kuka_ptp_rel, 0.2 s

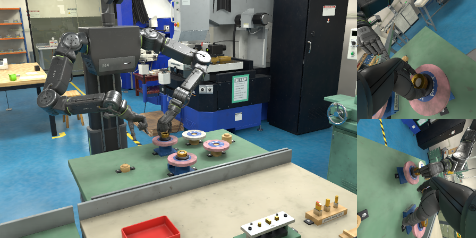R joints 28 33 -46 103 70 -64 -78, 452 -51 996, 37 15 -92, -37 93 0, 50, tips 12 -4 104, 13 82 105, 5 36 62, -9 34 55, -18 33 50. L joints 56 51 -95 106 82 -36 -40, 383 111 945, 0 2 -100, -4 100 2, 21, tips 13 -17 104, 12 -64 105, 5 -37 55, -8 -33 50, -18 -33 45. Torso joints 915. Base. Camera 1716 -663 1498, -80 52 -30, 55 84 -2

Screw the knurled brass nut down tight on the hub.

R: PTP_REL {A1 0.01, A2 -0.07, A3 -0.02, A4 -0.25, A5 0.06, A6 0.05, A7 -0.19}
R: GRIP(50.7)
L: PTP_REL {A1 2.36, A2 -6.03, A3 -0.31, A4 -7.90, A5 8.76, A6 -14.06, A7 -23.73}
L: GRIP(5.8)
